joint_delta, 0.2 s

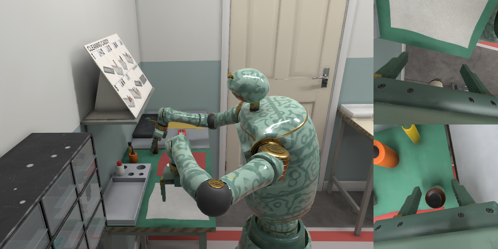R joints 58 50 -31 98 84 -106 59, 624 -369 44, 41 -1 -91, 0 -100 2, 64. L joints 116 54 -92 128 134 -110 20, 433 208 125, 0 -1 -100, -100 -1 0, 110. Torso joints 177. Base. Camera 362 1092 788, 4 -92 -39, -100 -4 -3

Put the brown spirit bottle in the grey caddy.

R501501500499502499499464 B500500500
